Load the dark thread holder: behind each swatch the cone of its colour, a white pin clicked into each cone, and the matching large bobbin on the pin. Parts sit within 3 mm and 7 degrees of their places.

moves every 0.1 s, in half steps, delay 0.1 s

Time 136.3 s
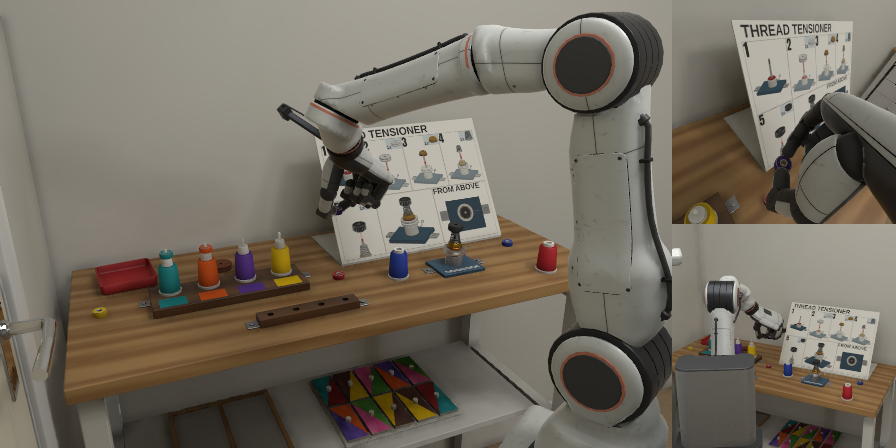C520 R488598523474594520560499580007t525546654i525586656m509564589r485561580l469560572e568516414

R393502477500496503500
R395502478
R397504478499496501500
R400508478
R411512482
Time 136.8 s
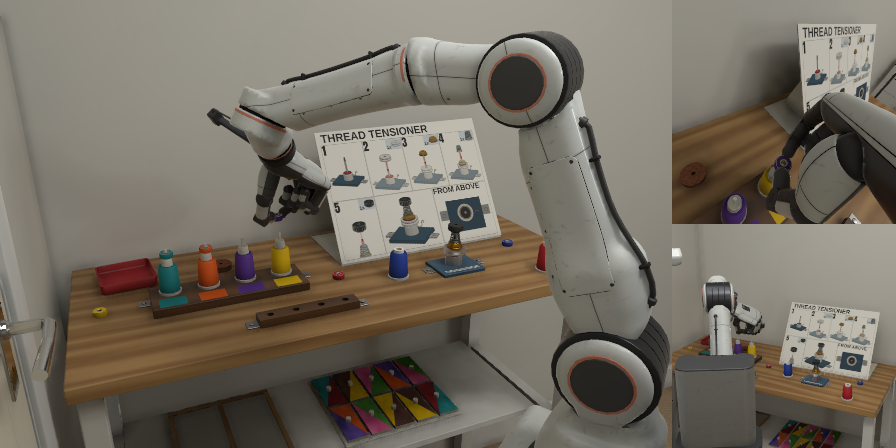C520 R459600517474595520558499581007t525546654i525586656m509564589r485561580l469560572e550522421

R427516483
R455520490
R482522495
R497514500
Rt501508497i501492496
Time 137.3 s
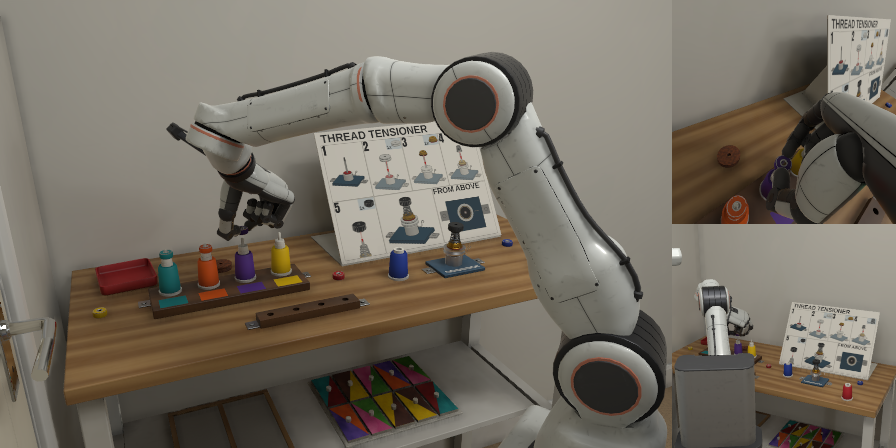C520 R450604515473594520558499581007t525546654i525586656m509564589r485561580l469560572e542526424

Rt501504499i501495498m500501499r500501499
hold
hold
R504500499
R506502497
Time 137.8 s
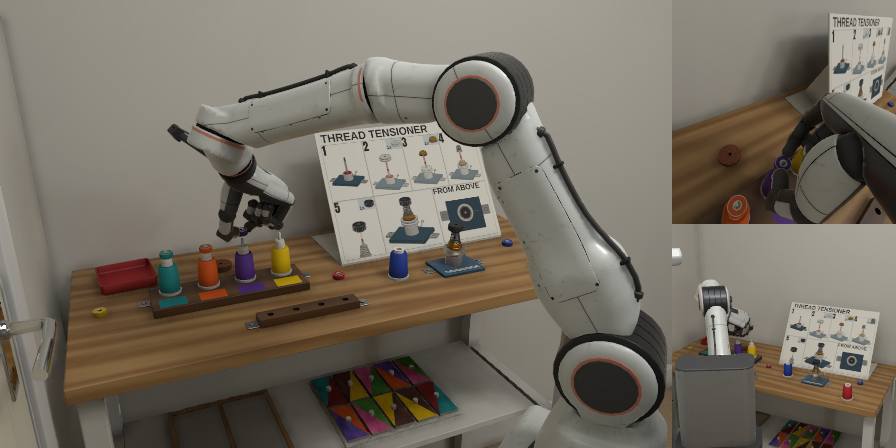C520 R450605515473594519558500582009t525545655i525586656m509565588r486562579l469560572e542526424

R506502497
R503504497
R501508499
R503512500
R503514500
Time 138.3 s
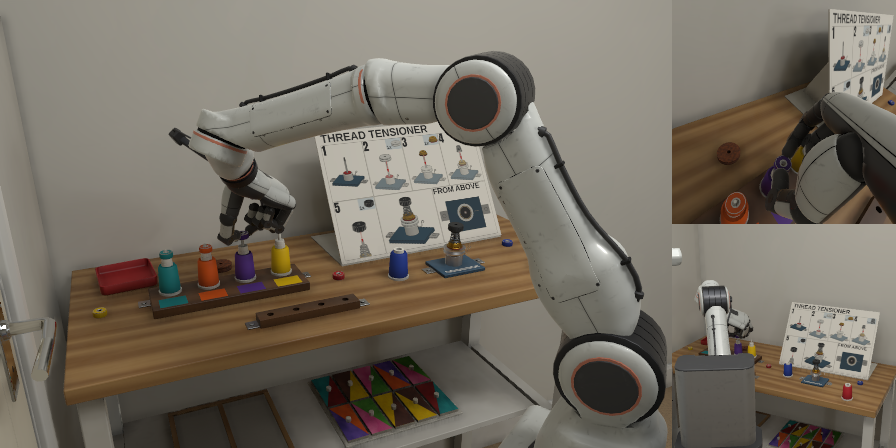C520 R451607514473594519558500582009t525545655i525586656m509565588r486562579l469560572e542526423

R503514500
R503512500
R503510500
hold
R501502499
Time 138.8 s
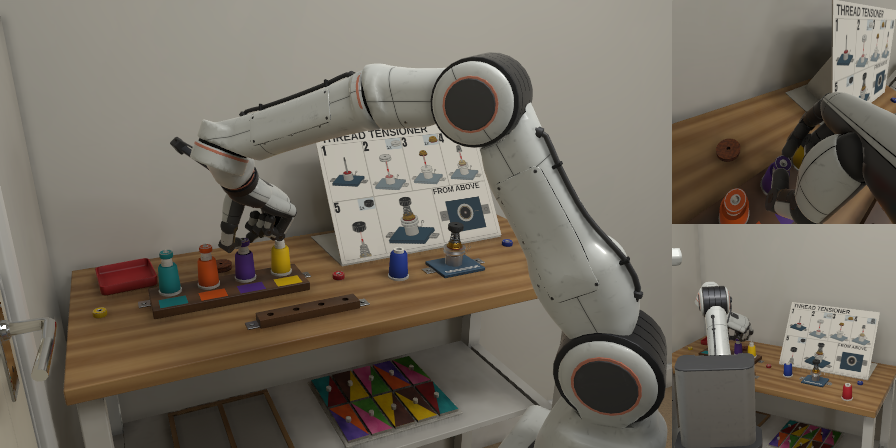C520 R451610514473594520558500582009t525545655i525586656m509565588r486562579l469560572e542526424

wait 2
Rt500504498i501496498
Rt500501499i500499499
Rt500499500i500501500
Rt500499500i500501500
Rt500498500i500502500
Rt500497500i500502500
R501498501i499502500
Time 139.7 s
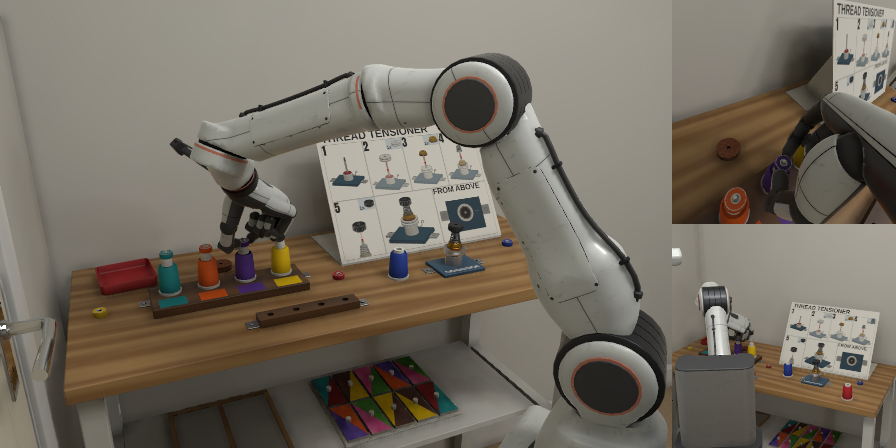C520 R451610514473594519558500582013t525543654i525589656m509565588r486562579l469560572e542526424

Rt500499500i500502500m500499503r500499502l500499502
R503494500t499499500i499503500m500498509
R503480500m500497510r500497508l501497507
R500466497m500498511r500498505l501498504
R485462492500494500500m499500508r500498509l501498508
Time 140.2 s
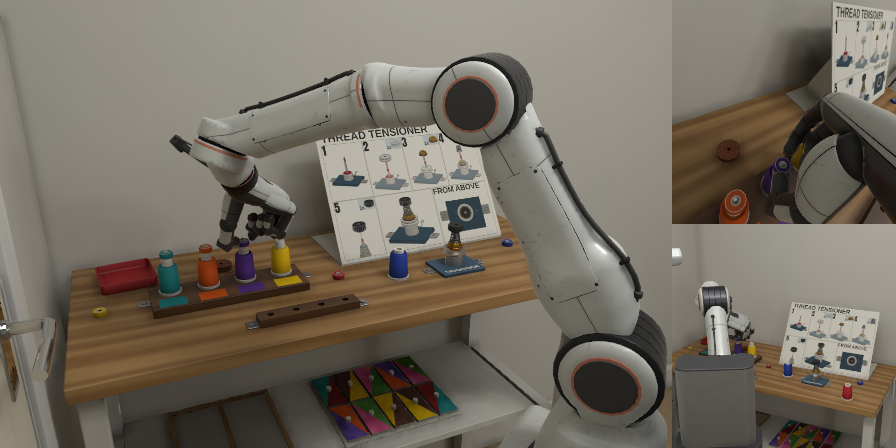C520 R450606514473594519557500582015t525541654i524592656m509561601r486559586l469557578e542526424

R465470483500488500500r500499507
R444478476501480499500t500501500m500501503r500499506l501499506
R429484468501470499500m500500502l501500502
R426488468500466497500i500499500l501500501
R432492471499464499500r500500501
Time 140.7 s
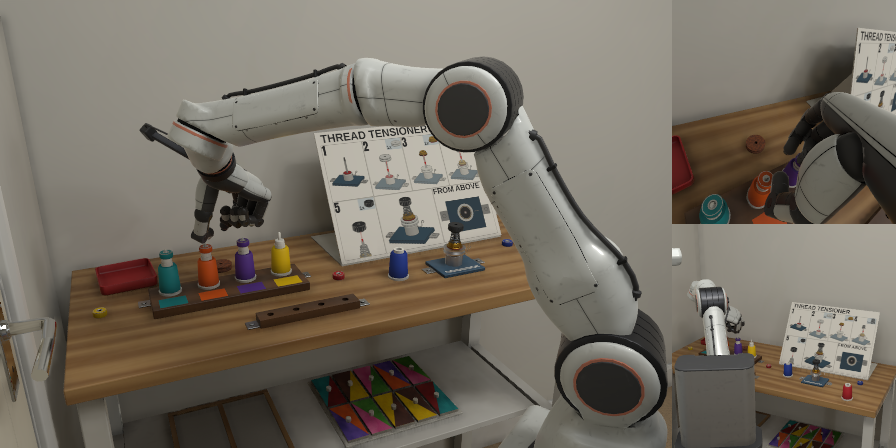C520 R433601506472595513536498593014t525541654i524593656m509562605r486557593l470556584e538528423

R437494474500464500500l500500501
R443494477500464500500
R443494474500464500500
R444498476500464500500
R446498477500464500500
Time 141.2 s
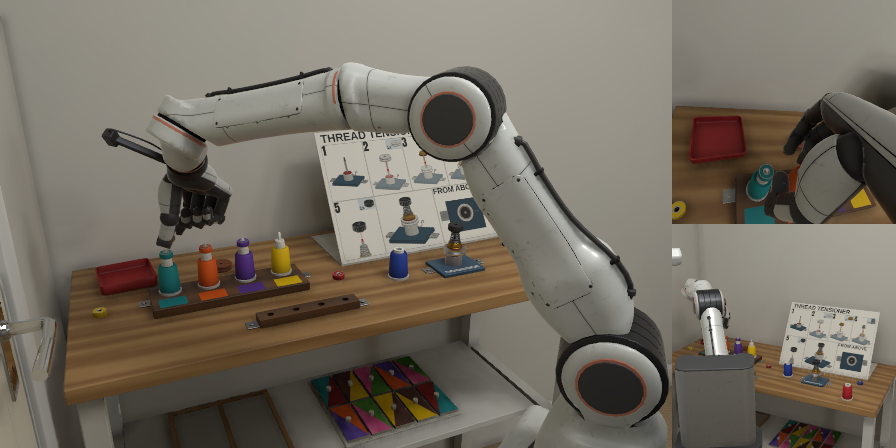C520 R416601499472596502502498600014t525542654i524592656m509562605r486557594l469555585e534531423

R447500478500466500500
R448504480501466501500
R445508480501464501500
R447514478499464501500
R444518478499464501500
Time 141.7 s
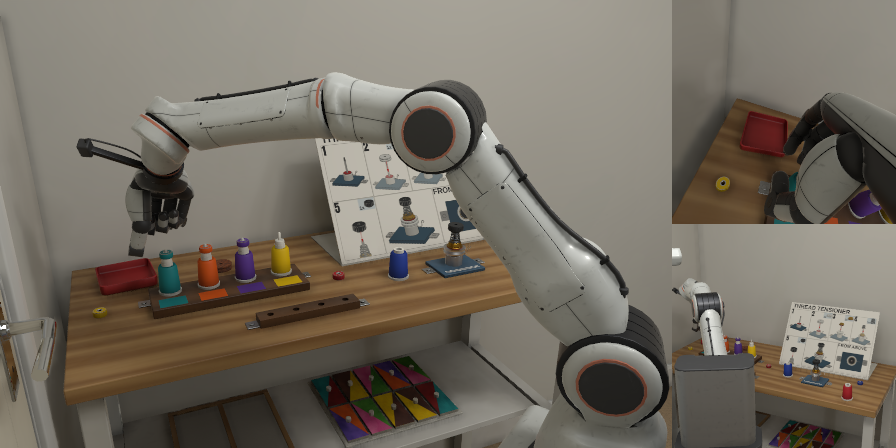C520 R402604493475597494473499596014t525542654i524592656m509562605r486557594l469555585e528536425

R448526480500466500500
R452534481500468500500
R457546483499468501500
R465556489499470501500
R476564495499474501500
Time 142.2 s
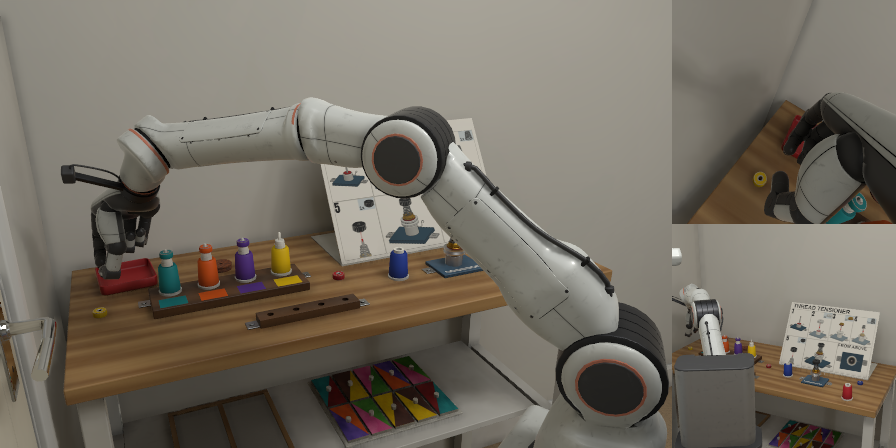C520 R389617487481597487443500582014t525542654i524592656m509562605r486557594l469555585e520545429

R486564497499480501500
R494552497500488503500
R500536500
R504518502
R504506502
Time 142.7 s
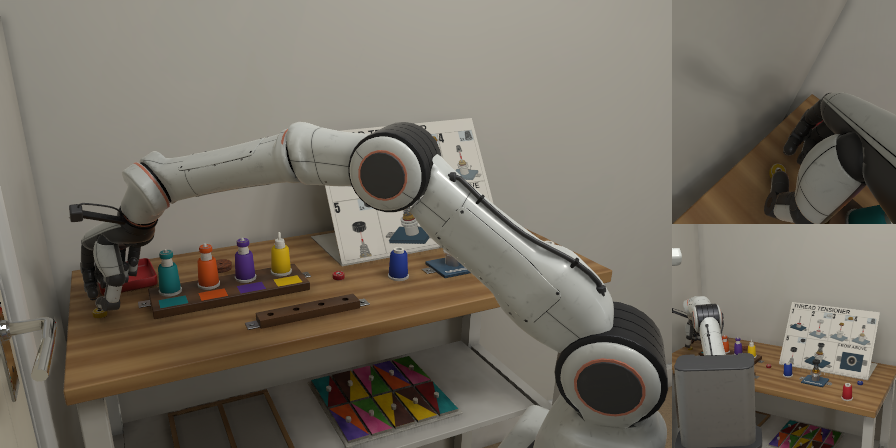C520 R387628486482597485436500577014t525542654i524592656m509562605r486557594l469555585e518548431

hold
R503498500
R503500500
R504510499
R504520496
R504522496
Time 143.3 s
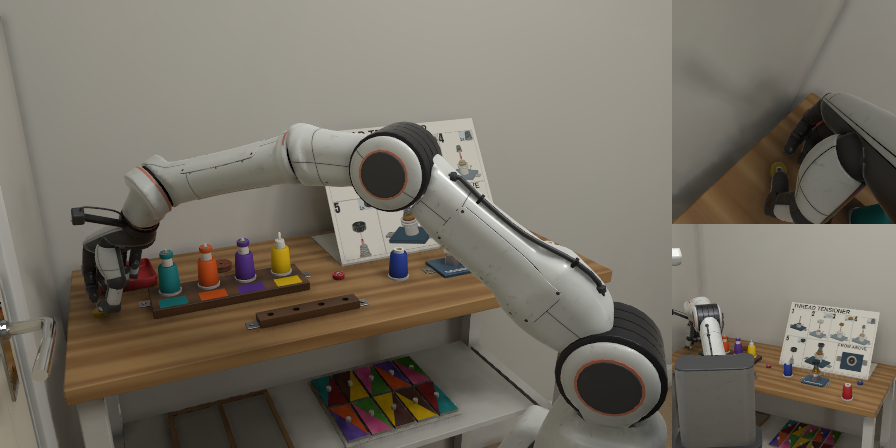C520 R388630486481597485437500577014t525542654i524592656m509562605r486557594l469555585e518548431

R504514499
hold
R503500500
hold
Rt500504500i501495500
hold
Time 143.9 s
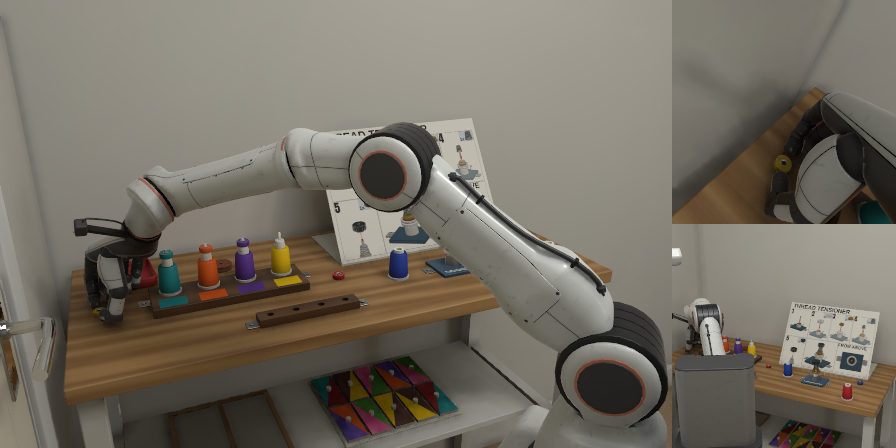C520 R388633486481597485437500577011t525543654i525590656m509562605r486557594l469555585e518548431

hold
Rt500502500i500499500
Rt500503499i500495498m500500498r500500498l501500498
Rt501510496i502488495m500500495r500500496l501500496
Rt502515493i503483492r500500496
Rt501510496i502489495m500500495r500500496l501501496
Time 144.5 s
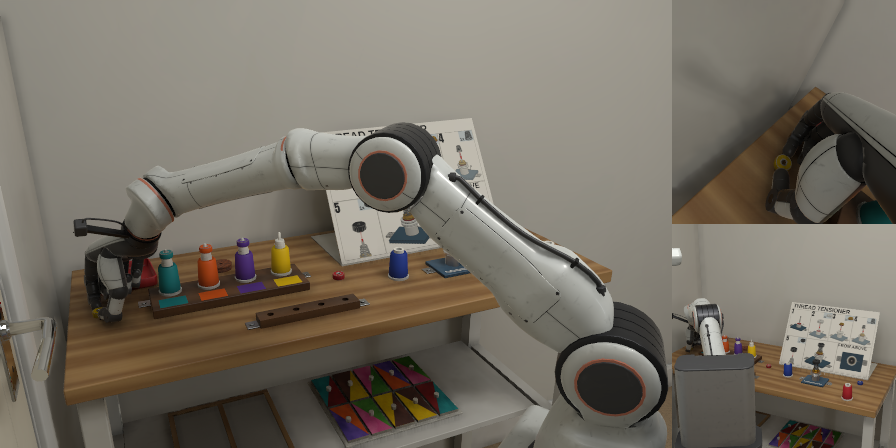C520 R388633485481597485437500577006t525546654i525586656m509562602r486557591l470556582e517548431

R501490501t500508497i501492497m500500496r500500496l501501496
R503476500t500506498i501493498m500500496r500500496
R506458500500504500500m500500496r500501496l500501497
R510440502500510500500m500500496r500501496l500501497
R515426505500514500500m500500496r500501496l500501497
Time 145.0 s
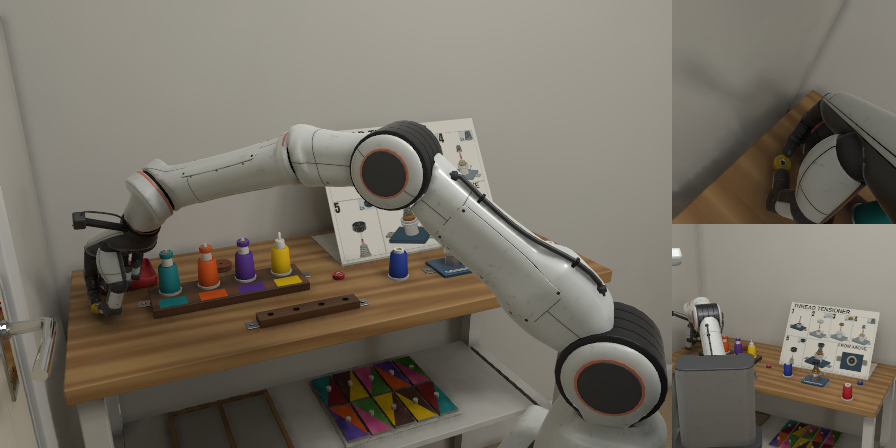C520 R388627486481597485438500579007t524546654i525586656m509562595r486558585l470557577e519546430

R522422506500518500500t501508497i501492496m500500496r499501496l500501497
R531428509500522500500t501509497i501491496m500501497
R539436515499522499500t501510496i502490495m500502498r499502498l500501498
R548444519500524497500t501511495i502489495m500502498l500501499
R557450523500526497500t501512495r500502499
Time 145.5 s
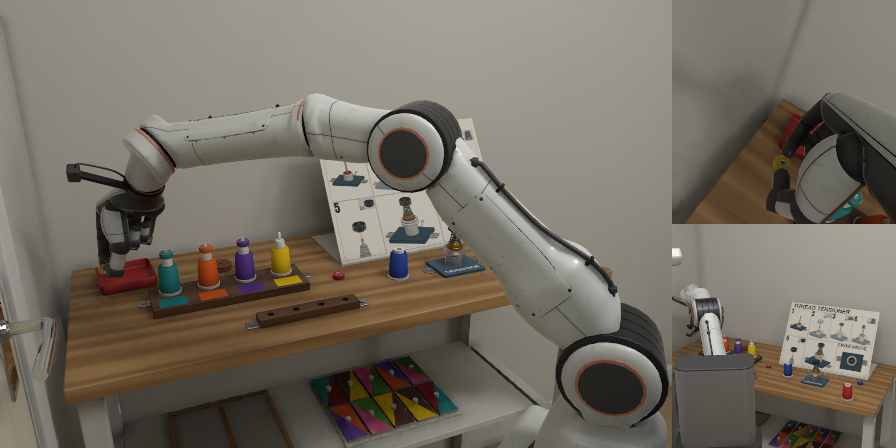C520 R397607490478597490457500590007t524546654i525586656m509564590r485560580l469559573e525538427

R566460523500528497500r500502499
R574466529500532497500t502513495i503487494
R578474531499534499500
R584482534499536499500
R587490534500536497500
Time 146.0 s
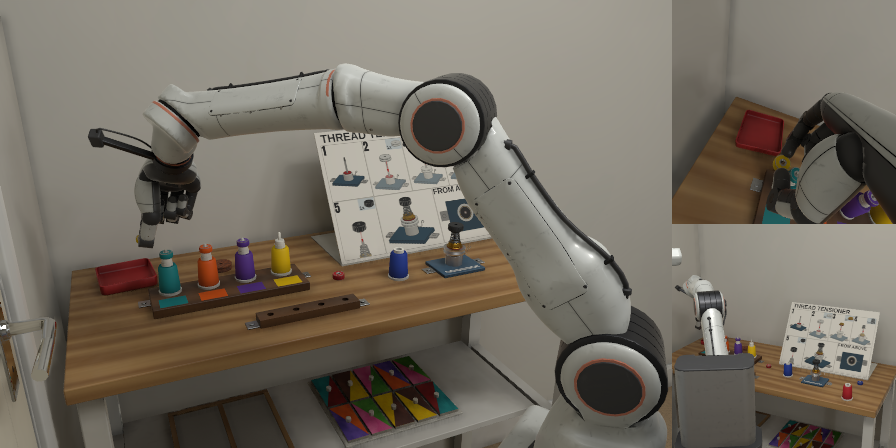C520 R414599497475597495483500598007t524546654i526585656m509564589r486561580l469559572e536530424

R585496532500536497500i501488494
R587498534500536497500
R589500537500538497500
R594502538500538497500
R596502538499536496500
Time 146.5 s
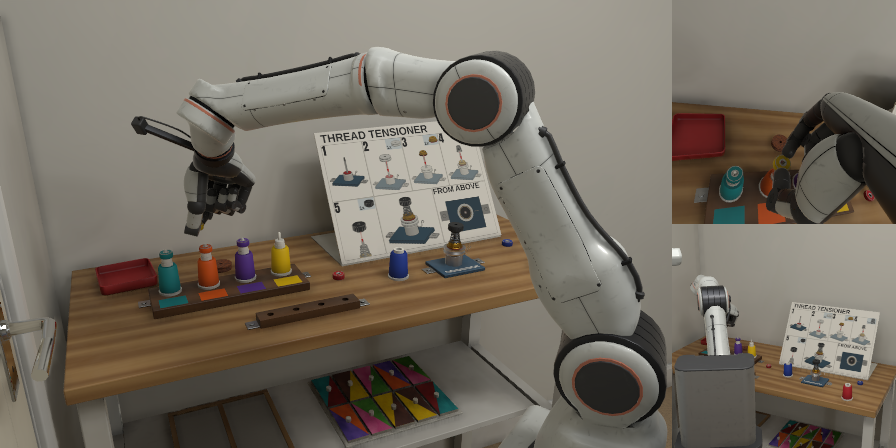C520 R437598507474597504517500599007t524546654i525585656m509564589r486561580l469559572e545524422

R598504540499536496500
R602508542500534497500
R595512540500528497500
R585516535500522497500
R560520523500514497500
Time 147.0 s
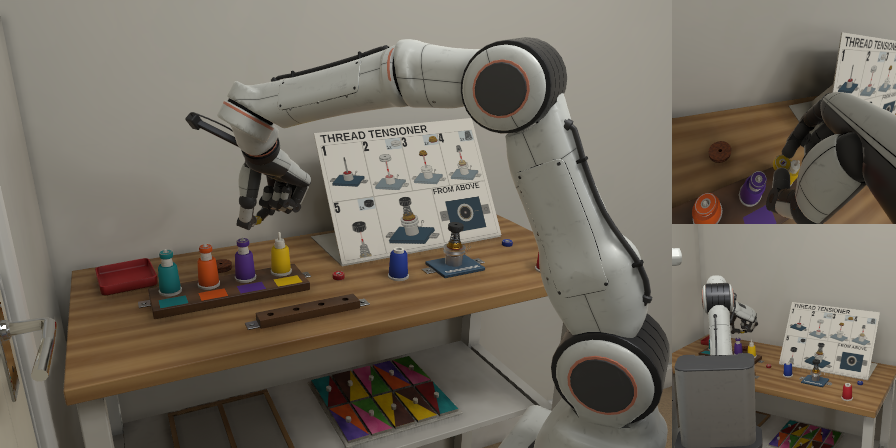C520 R462600518477597511544501590007t524546654i525585656m509564589r486561580l469559572e552521422

R535524514500508497500
R513520505
R506510500t502510496i502490496
Rt501507498i501494498r500500499
R503498497500500497500t501505498i501495498
